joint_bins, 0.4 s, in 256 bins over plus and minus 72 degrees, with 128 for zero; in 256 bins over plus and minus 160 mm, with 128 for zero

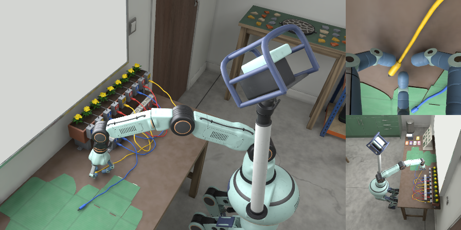R joints -27 55 45 -1 63 -129, 599 341 6, 6 12 -99, -91 41 0, 27, tips 0 -21 132, 19 11 132, -19 11 132. Torso joints 137. Base. Camera -55 1090 1228, 29 -70 -65, -89 -44 8

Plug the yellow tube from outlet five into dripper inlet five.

128 129 128 128 127 128 48 128 128 128 128 128 128 128 128 128 128 128 128 128
